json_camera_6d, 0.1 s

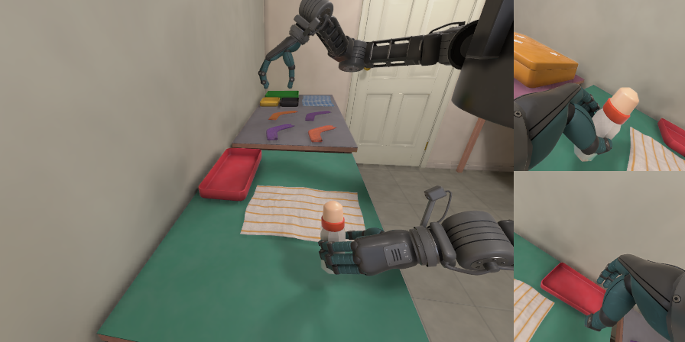R 68 -282 761, 4 87 48, -98 -6 18, 62, tips 15 8 125, 21 85 125, 4 86 125, -12 86 122. L 160 146 485, -48 15 86, 84 -21 50, 43, tips 16 -16 124, 20 -75 125, 3 -74 126, -13 -73 121. Camera 487, -4 -87 -48
{"right": {"position": [0.068, -0.282, 0.761], "rotation": [-0.188, 0.482, -0.856, -0.981, -0.060, 0.182], "gripper": 0.062, "thumb": [0.015, 0.008, 0.125], "index": [0.021, 0.085, 0.125], "middle": [0.004, 0.086, 0.125], "ring": [-0.012, 0.086, 0.122]}, "left": {"position": [0.160, 0.146, 0.485], "rotation": [-0.254, -0.967, 0.021, 0.839, -0.210, 0.502], "gripper": 0.043, "thumb": [0.016, -0.016, 0.124], "index": [0.020, -0.075, 0.125], "middle": [0.003, -0.074, 0.126], "ring": [-0.013, -0.073, 0.121]}}

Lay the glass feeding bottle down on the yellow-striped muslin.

{"right": {"position": [0.058, -0.255, 0.768], "rotation": [-0.189, 0.481, -0.856, -0.981, -0.061, 0.182], "gripper": 0.042, "thumb": [0.015, 0.019, 0.125], "index": [0.021, 0.073, 0.125], "middle": [0.004, 0.074, 0.125], "ring": [-0.012, 0.074, 0.122]}, "left": {"position": [0.159, 0.135, 0.507], "rotation": [-0.236, -0.954, 0.187, 0.879, -0.128, 0.459], "gripper": 0.029, "thumb": [0.017, -0.045, 0.117], "index": [0.020, -0.060, 0.122], "middle": [0.004, -0.064, 0.122], "ring": [-0.012, -0.070, 0.121]}}
